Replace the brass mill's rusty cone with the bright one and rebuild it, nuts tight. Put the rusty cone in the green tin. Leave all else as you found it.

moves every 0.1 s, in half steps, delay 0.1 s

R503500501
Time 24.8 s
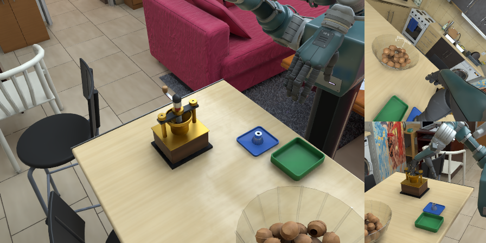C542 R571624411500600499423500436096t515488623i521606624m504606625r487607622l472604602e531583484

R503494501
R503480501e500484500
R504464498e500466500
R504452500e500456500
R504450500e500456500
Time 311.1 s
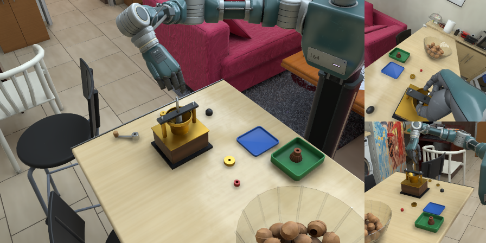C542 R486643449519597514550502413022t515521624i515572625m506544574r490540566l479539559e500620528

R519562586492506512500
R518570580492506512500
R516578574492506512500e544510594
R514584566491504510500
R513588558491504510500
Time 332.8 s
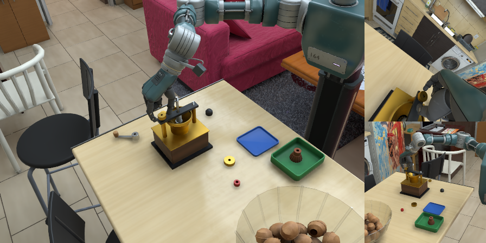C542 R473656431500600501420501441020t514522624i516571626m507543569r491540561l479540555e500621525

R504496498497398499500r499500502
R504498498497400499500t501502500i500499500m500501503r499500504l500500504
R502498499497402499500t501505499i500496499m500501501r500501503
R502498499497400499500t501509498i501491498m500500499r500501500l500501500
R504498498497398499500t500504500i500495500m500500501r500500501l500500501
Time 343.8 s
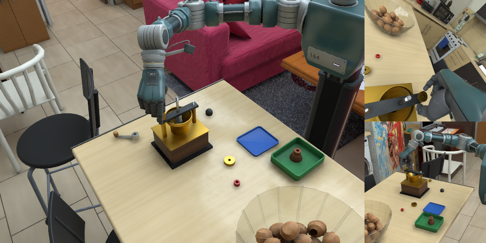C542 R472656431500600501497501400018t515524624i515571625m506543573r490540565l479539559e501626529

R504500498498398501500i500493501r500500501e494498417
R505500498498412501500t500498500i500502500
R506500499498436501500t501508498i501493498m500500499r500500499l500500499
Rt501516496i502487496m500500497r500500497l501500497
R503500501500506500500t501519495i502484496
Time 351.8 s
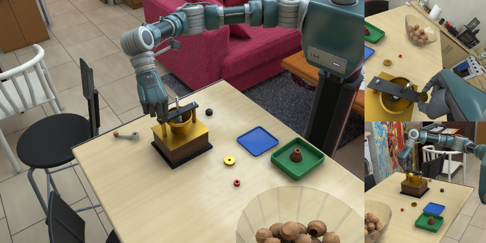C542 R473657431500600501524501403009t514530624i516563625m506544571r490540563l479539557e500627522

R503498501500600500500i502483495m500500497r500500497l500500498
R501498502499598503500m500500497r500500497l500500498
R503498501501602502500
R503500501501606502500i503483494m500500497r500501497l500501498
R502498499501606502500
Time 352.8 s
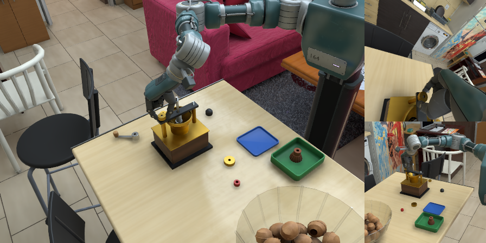C542 R472657431500600499400500504009t515530624i516563625m507544564r490541557l478541552e500621515

R504496500501522502500t500499500r500499501
R503494501500484500500t500499500i500502500
R503496501500446500500t501498500i500502500
R503498501500418500500t500497500i500504500
R503498501499402498500t500494500i500506500m500499504r500500503l500500502e502506582
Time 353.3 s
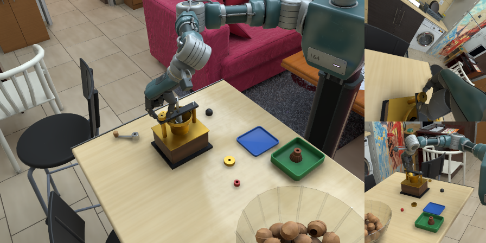C542 R472656431500600500400500496014t515527624i516566625m507544565r490540558l478541552e500620513

R503498501499394498500t500495500m500500506r500500504l501497503
R504498498497394499500t500497500i499503500m500500506r500499504l501498503
R504500498497396499500m500500505r500499503l500500502
R504498498497398499500l500500502
R504498498497400499500r500500502
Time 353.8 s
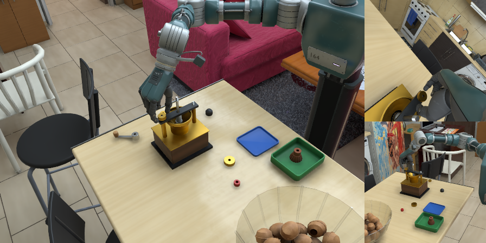C542 R472656431501600501443501418021t515522624i515572625m507543572r491539563l478539556e501623530

R502498499497400499500m499500501l501499503e498512486
R504498498497400499500r500500502l500500502
R504496498498398501500t500501500i500499500m500500501r499501502l500500502
R505500498498398501500t501506499i501494499m500501500r499501500l500501500
R505500498497406499500t500503500i500496500m500500501r500501501l500500501
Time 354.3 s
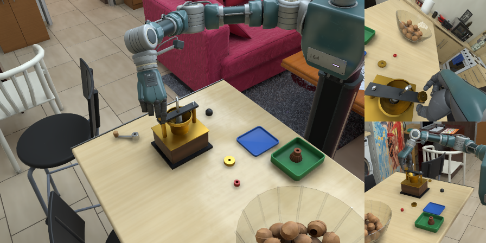C542 R472656431500600501530501405021t515522624i515571625m506543574r490540566l479539559e500626524

R504502500497430499500t500508500i500496500
R504502500498456501500t500502501i500497501m500500501
R503500503501480502500t500503500i500496500
R504498500t500498500i500495500
Rt500505499i500496499m500500499l501500499
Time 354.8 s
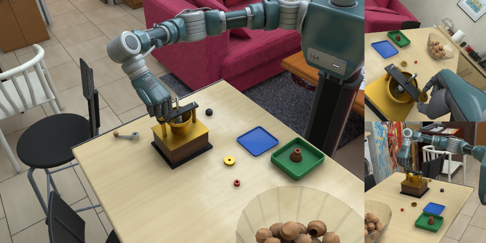C542 R473657431500600500569500428012t515528624i515565626m506543574r490541566l478539560e500627509

Rt500511497i501490497m500500497r500500497l501501498
R503498501500506500500t501517496i502485495l501500497e499494503
R502498499500520500500t501517495i502484494m500500497r500500497l501500497
R502498499500542500500m500500497r500500497
R502498499501572502500i503484495m500500497l500500497
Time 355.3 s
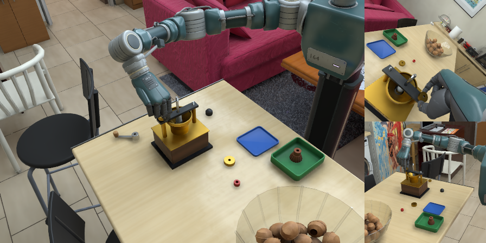C542 R473657431500600500562500421009t515530624i515563625m506543571r490540563l479539557e500626511

R501498502501594502500t502517495m500500497r500500497
R501498502501602502500m500500497l500500498e506490578
R503500501500602500500t502516495m500500497r499500497l500501498
R503500501499600503500
R503500501501598502500m500500497r500501498l500501498
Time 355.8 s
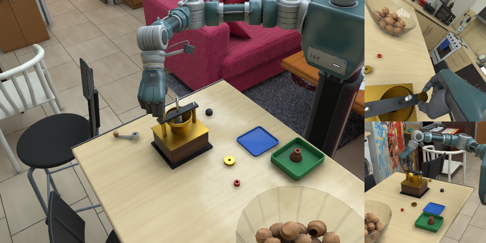C542 R473657431500600500482501402008t514530624i516564625m506544566r490540559l479540553e501625529

R502500499500602500500
R502500499500606500500
R503498501501608502500t503515495m500501499r499501499l500501499
R502498499501606502500
R502498499501606502500
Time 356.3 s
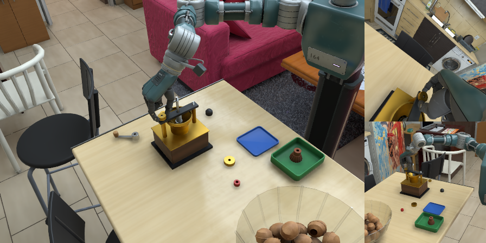C542 R473657431500600500410500456009t514530624i516563625m506544563r490542557l478541551e500622526

R503498501503600501500t503512497i501488496r500501499
R504498500503578501500t501505499i500496499r501500500
R504496500501548502500t501500500i500501500
R503496503500510500500t502500500i500502500r500499501
R503496501500474500500t502499500i500502500
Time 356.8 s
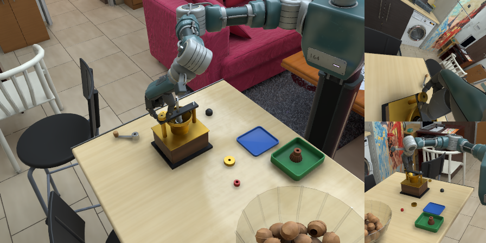C542 R472657431500600500402500521011t513528624i516564625m506545563r491542557l478541551e500621508

R503496501500438500500t501498500i500502500e498494554
R503496501499412498500t501495500i500505500m500499502r500500501l500499501
R503496501499398498500t500494500i499506500m500499506r500499504
R504500498499394498500t501496500l501498505
R504500498498394501500m500500506e505512559
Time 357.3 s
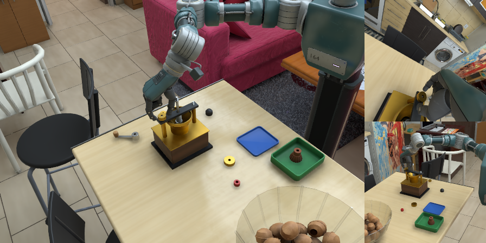C542 R472656431500600501411501455020t514523624i516571625m506543567r490540560l478540552e500621522

R502500499497396499500m500500505r500500502
R503496501497398499500m500500504r500500502l500500502
R504498498497402499500m500500503r500500502l500500502
R504498498497402499500r500500502
R504498498497400499500r500500503l500500503
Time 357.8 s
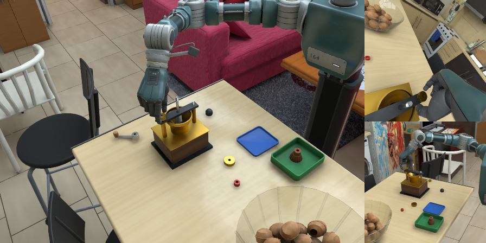C542 R472656431500600501481501402021t515522624i515572625m507543574r490540563l479539557e501625531

R504498498497398499500t500502500i500498500l500500502e493504435
R504500498498398501500t500508499i500492499m500500498r500501500l501500500
R504498498498412501500t500503500i500497500m499500500r500500501l501500500
R506500499500436500500t501508498i501492498m500500498r500500499l500500499
R505502502500464500500t500497501i500503501m500500501r500500501l500500501
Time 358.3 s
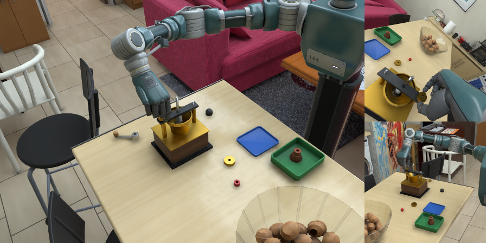C542 R472656431500600500561500421014t515527624i516567625m506543573r490540566l479539559e500626514

Ri499504501
Rt499495501i499505501
Rt500498500
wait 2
Rt500501500i500498500
R504500498500504500500t501508499i501492499m500500499r500500499l500500499
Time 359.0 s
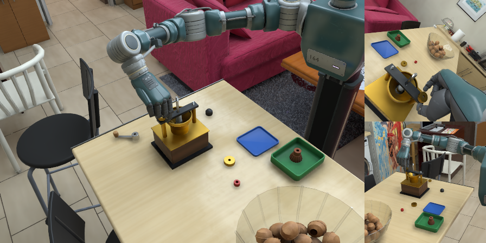C542 R472657431500600500569500427018t515523624i515570626m506543574r490541566l479539560e500626509

Rt500502500i500497500m500500501r500499500
Rt500504500i500495500m500500501
Rt500498500i500496500
Rt500498500i500495500l500500501
Rt500507499i500493498m500500499r500501499l501500500
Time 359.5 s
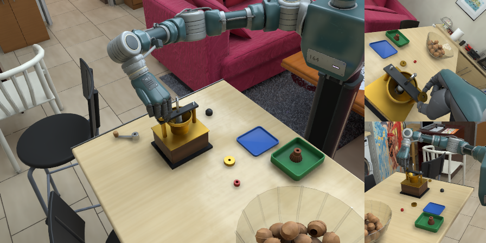C542 R472657431501600500568500426012t515527624i516564626m506543574r490540566l479539559e500626509

Rt501519495i502482494m500500497r500500498l500501498
Rt503529490i505474488r500500497l501500497
Rt503528489i505473487m500500497r500500497l501500497
R503498501501506502500t503529489i506472487m500500497r500500497l501500498
R503498501501512502500m500500497r500500497l500500498
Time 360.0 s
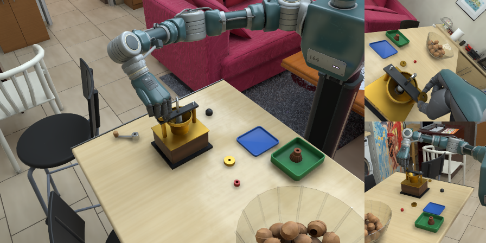C542 R472657431500600500567500426008t515529624i516562625m507543571r490540563l479539556e500626509

R505498502500522500500t503528489i505472488m500500497r500500497l500500498
R503498501500532500500m500500497r500500497l500500498
R503498501500542500500
R502498499500550500500t507528489m500500497r499501498l500501498
R500500500498554501500
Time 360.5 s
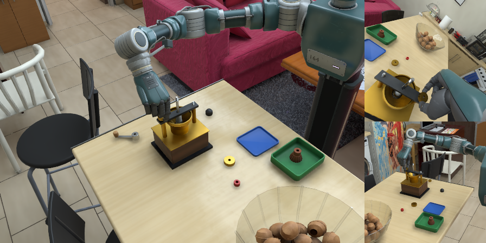C542 R473657431501600500545500411008t511530624i516562625m507543567r491540559l479539553e500628517

R500500500499554503500t509528489m500500497r500501498e502492543
R501500502501542502500
R501500502500528500500t510528489m500501498r500501499l500501499
R502500499500496500500
hold
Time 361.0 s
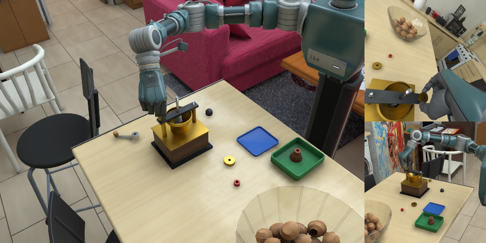C542 R473657431500600499512499401008t510530623i516562625m507544563r490541557l478541552e500627526

Rt511528489i504473488m500501500r500502499
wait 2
Rt509524492i503478491
Rt504509498i501491497
Rt500499500i500501500
Rt500499500i500501500
Rt500498500i500501500
Rt501498500i500502500
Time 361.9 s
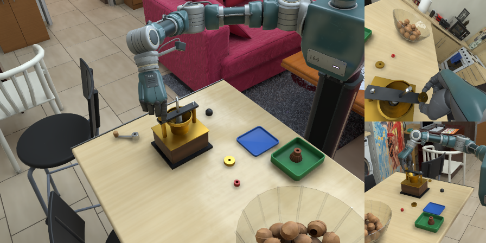C542 R473657431500600500518500402012t511528624i516564626m507545563r490543556l478541551e500627525

Rt501495500i500505500m500499501r500499501l500500501
R504498500t502496500i499506499m500499505r500500503l500500503
Rt503498500m500498507r500499504l500499503
Ri499502500m500499507r500497504l501498505
R504496500m500500506r500498506l500499503
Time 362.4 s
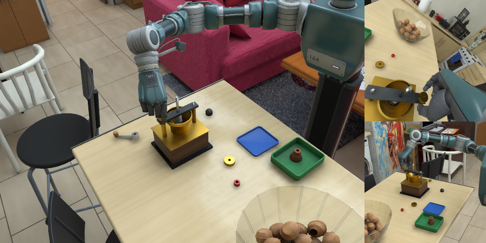C542 R473657431500600500517500402019t514523624i516570625m507543569r490542559l478541554e500627525

R503484501l500500503
R502472504500502500500t501498500i500501500l500500502
R501468522500508500500m499500502r500500502
R500472544500514500500
R498484564500524500500l500500501
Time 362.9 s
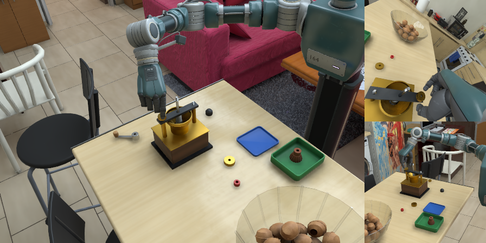C542 R472652434500600500514500401021t515522624i515572625m506543574r490540565l478540558e500625526

R497500571500534500500
R495514572501538502500
R496522570501538502500l501499501
R497530567500538500500
R497534567500540500500
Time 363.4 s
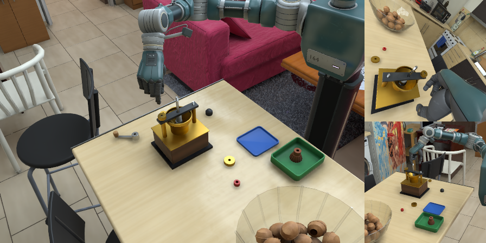C542 R471654453500600500483500402021t515522624i516572625m506543575r490540566l479539560e505626546

R496538565502540499500
R496544561502538499500
R498550554500538500500
R499554551500538500500
R498558545500540500500
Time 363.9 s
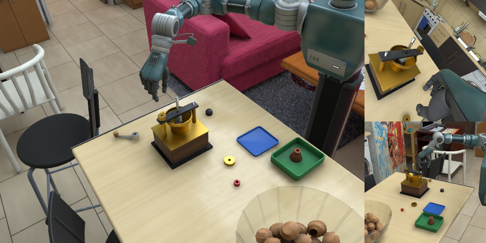C542 R469666468500600500449500414021t515522624i516572625m506543575r491540566l479539560e514627563

R499562538501538502500
R500566529501536502500
R501568522500530500500
R502558514502520499500
R503544507502510499500
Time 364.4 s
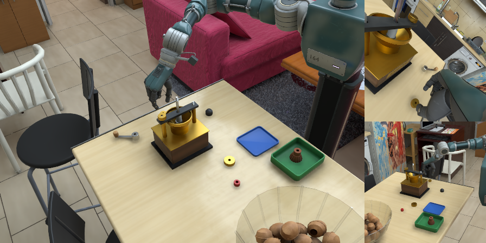C542 R469683477500600500425500434021t515522624i516572625m506543575r491540566l479539560e518628569

R503528501500504500500
R502514499
R504504498
R504500498
hold
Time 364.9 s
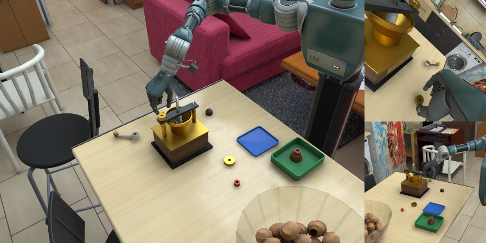C542 R469689477500600500423500436021t515522624i516572625m506543575r491540566l479539560e518629569

hold
R500508504e499488498
R499520507
R501528506
R502532504
R502520499
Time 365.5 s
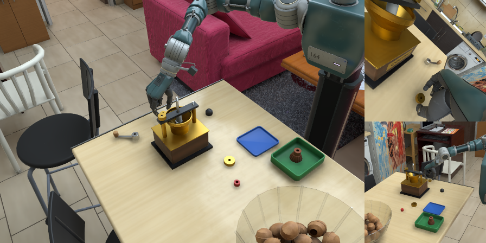C542 R468692478501600500423500436021t515522624i516572625m506543575r491540566l479539560e518628569

R504512498
hold
hold
Ri500501500
Rt500504500i500496500
Rt500510500i500490500
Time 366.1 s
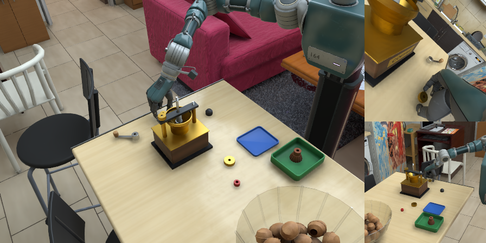C542 R468695478500600500423500436021t515522624i515571625m506543575r491540566l479539560e518629569

Rt500511500i500489500
Rt500502500i500497499m500500499l500500499
Rt500506499i501493498m500500497r500501498l500501498
Rt501510497i502489496r500500497l501500497
Ri501489497m500500497l501500497
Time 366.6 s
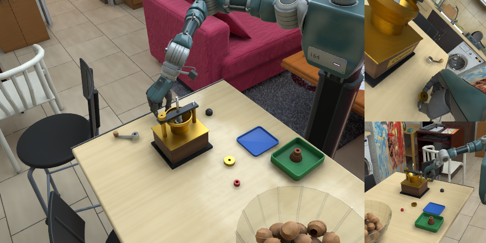C542 R468695478500600500423500436010t515530624i515565625m506544573r491540565l479539558e518629569

Rm500500497r499500497l501500497
Ri501490498m500500497r499500497
Rm500500497r500500497l500500498
Rm500500497r500501497l500500498
R503494501
